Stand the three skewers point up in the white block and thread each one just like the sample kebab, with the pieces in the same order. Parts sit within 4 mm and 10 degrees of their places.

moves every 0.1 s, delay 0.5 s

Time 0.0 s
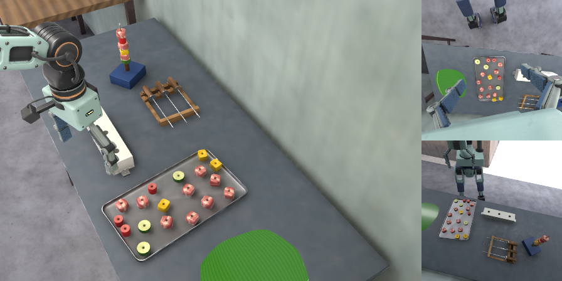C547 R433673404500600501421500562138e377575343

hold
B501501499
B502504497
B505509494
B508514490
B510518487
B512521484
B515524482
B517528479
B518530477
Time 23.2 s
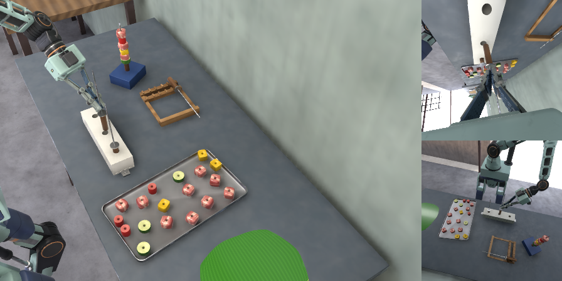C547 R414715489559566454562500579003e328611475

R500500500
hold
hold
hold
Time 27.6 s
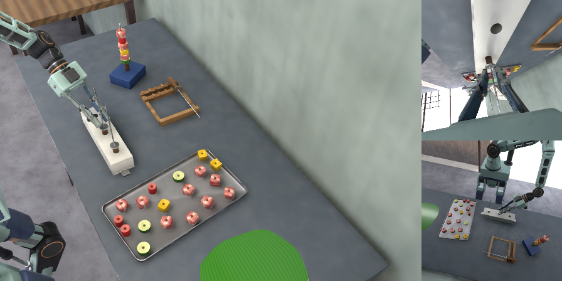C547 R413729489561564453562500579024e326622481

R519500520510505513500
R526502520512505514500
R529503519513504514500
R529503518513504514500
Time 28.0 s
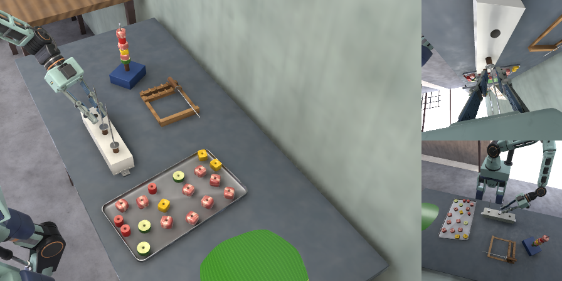C547 R409726493560564453562500579024e325621480

R528503518513505514500
R528504518513505513500
R528504519514504513500
R528504518514504513500
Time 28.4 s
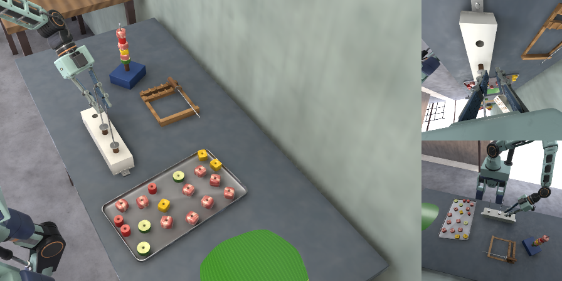C547 R415726503546579459566501575021e340615480

R528503518514505512500
R528504518515505512500
R528505518515505512500
R528505518515504512500
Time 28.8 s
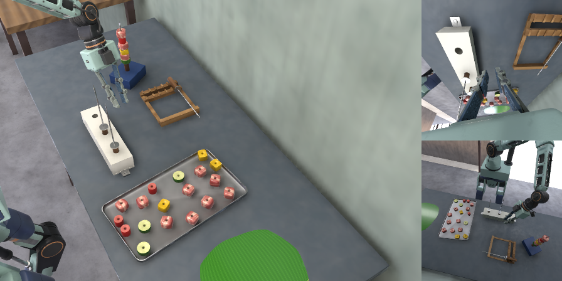C547 R427727511525593473571501570021e361612478

R527505519515504511500
R527506518515505511500
R526506517515505511500
R527506517516505511500
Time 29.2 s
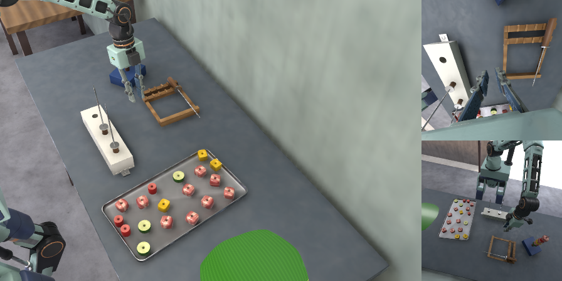C547 R440728520506599492576501565021e382613474

R526506518516505510500
R526507519516505510500
R526507519516505510500
R525507518516505509500
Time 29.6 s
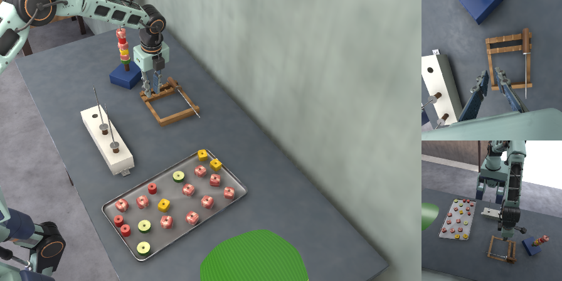C547 R452729528489598513580501560021e401622468

R519506515513504507500
R513505511510503505500
R507503507506502503500
hold
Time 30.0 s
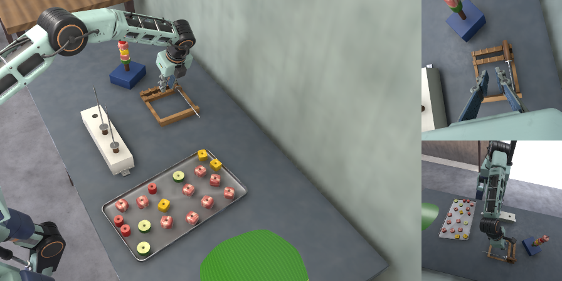C547 R464731536475590536584501555021e417637461

hold
R500500501
hold
R500501500
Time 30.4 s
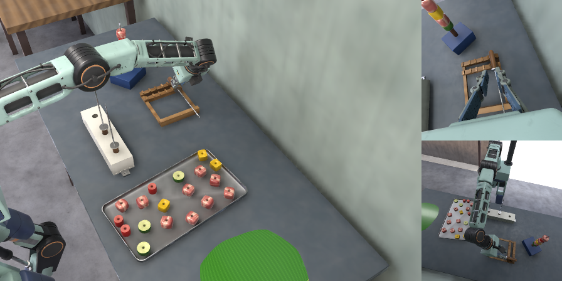C547 R474733542468578554587501550021e426657456

hold
hold
R500509500501500500500
R500519499
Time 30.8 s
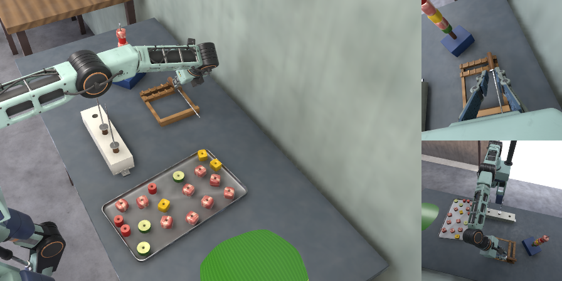C547 R474733543468577555587500549021e426660456

R500522499
R500519500
R500515500
R500512500
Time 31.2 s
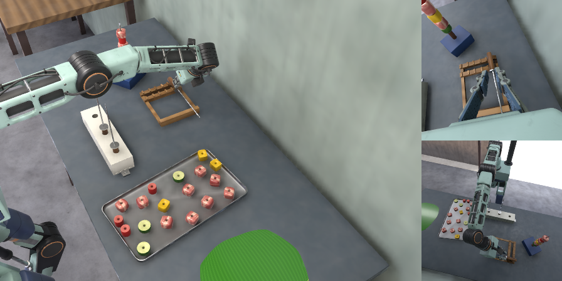C547 R474733543468577555587500549021e426660456

hold
hold
hold
R500501500500500500479
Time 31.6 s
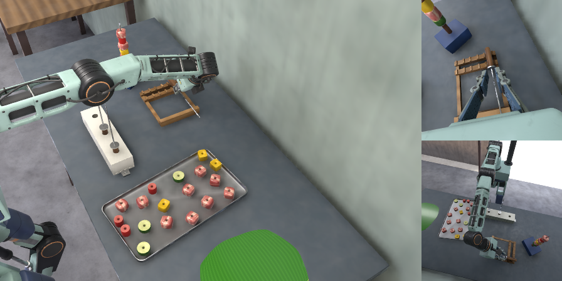C547 R474742543468577556587500549021e427667455

hold
R500500500
hold
hold
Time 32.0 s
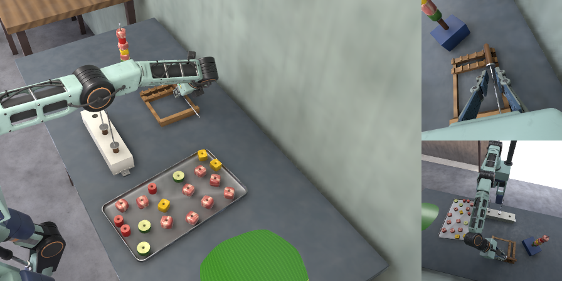C547 R474745543468576556587500549021e426670455

hold
R500497500
R501484500
R500470500
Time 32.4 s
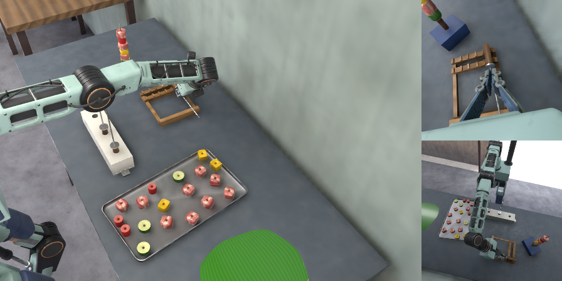C547 R474745543468576556587500549003e426671455

R494466497496497498500
R486471493492495496500
R480479491489493493500
R477486489487492492500
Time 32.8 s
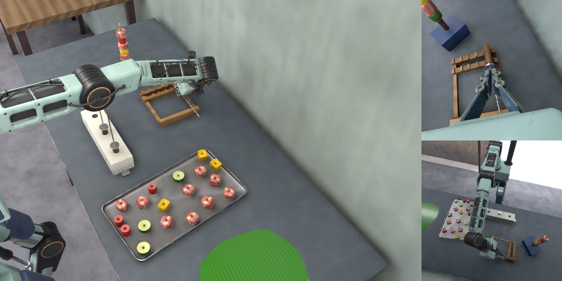C547 R474744543468576556587500549003e426670455

R476490488487491491500
R476490488487491491500
R474489488487491490500
R474490488487492490500
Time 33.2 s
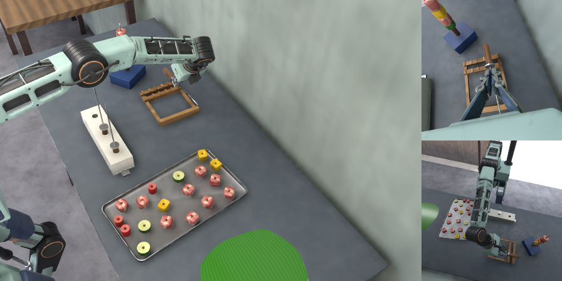C547 R471731541469582549585500553003e425652457

R475490489487492490500
R475490489488491490500
R475491489488491489500
R474491488488492488500
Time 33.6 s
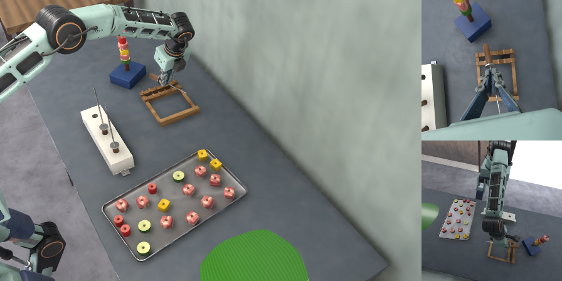C547 R460726535477593529577499564003e414633462

R474491489489492488500
R474491489490491488500
R474490488490491488500
R474490488490492487500
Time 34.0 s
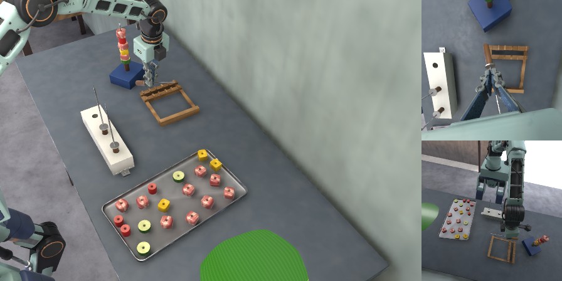C547 R449722530490599510568499573003e400619467

R474491489491492487500
R474492489491492487500
R474492488491492486500
R473491488492492485500
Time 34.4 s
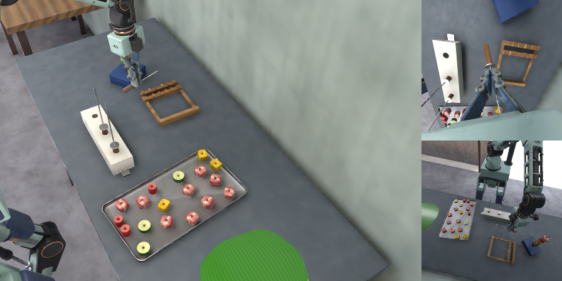C547 R437718525509599495558499582003e382609471

R473491488493492485500
R474492488493492486500
R474495488493492486500
R474499488494492485500
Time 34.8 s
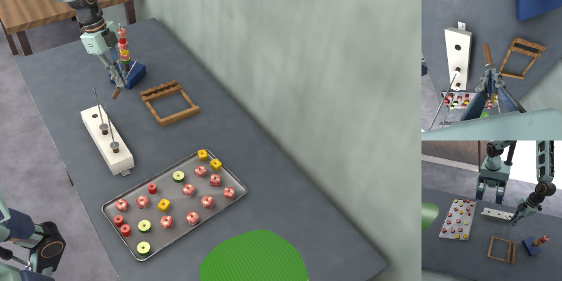C547 R426715519530594485547499588003e364603471

R476504489494492485500
R477508489495492485500
R484509492497494489500
R490507495498496493500
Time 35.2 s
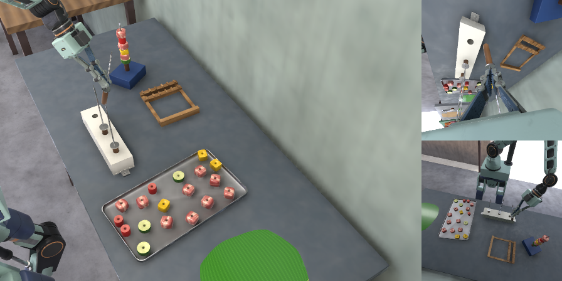C547 R414711513552583481535499594003e344600469

R495505497499499497500
R497503498499500498500
hold
hold
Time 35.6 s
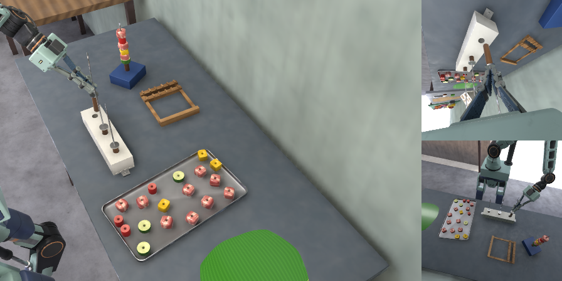C547 R404714508571569483524500597003e324604467

hold
hold
hold
R500501500
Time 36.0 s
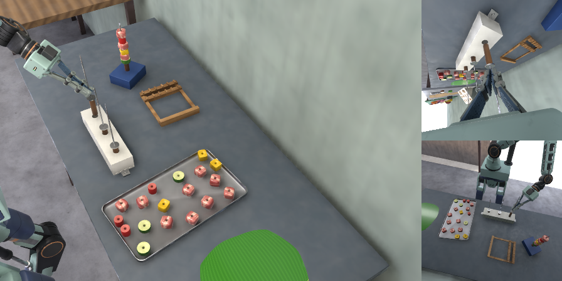C547 R402716507575564483522500598003e317608467

R499502500
R499503501
R499503501500499500500
R500504500
R500505499
R500505500
